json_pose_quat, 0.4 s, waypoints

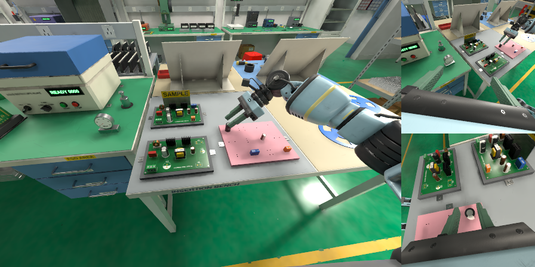R 639 -149 67, -4 71 -71, 100 6 0, 38. L 392 410 286, 71 -48 -52, -62 -77 -13, 110. Base. Head -3 45. Camera 223 -5 420, 70 -4 -71, -6 -100 0
{"right": {"position": [0.639, -0.149, 0.067], "rotation": [0.279, -0.633, -0.673, -0.262], "gripper": 0.038}, "left": {"position": [0.392, 0.410, 0.286], "rotation": [0.109, 0.810, -0.320, 0.479], "gripper": 0.110}, "base": [0.000, 0.000, 0.000], "head": [-0.056, 0.790]}

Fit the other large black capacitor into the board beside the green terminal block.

{"right": {"position": [0.640, -0.148, 0.038], "rotation": [0.276, -0.634, -0.674, -0.259]}, "head": [-0.054, 0.790]}
